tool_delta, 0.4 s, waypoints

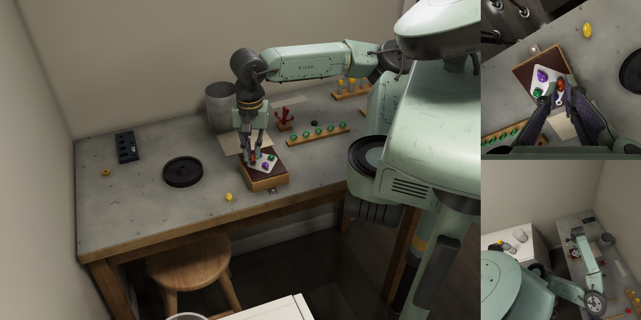R -12 690 837, 0 100 0, -99 0 16, 12. Base. Camera 1593, -4 65 76, 100 6 0

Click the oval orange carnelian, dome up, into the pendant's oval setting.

R500500508500500500488 B500500500
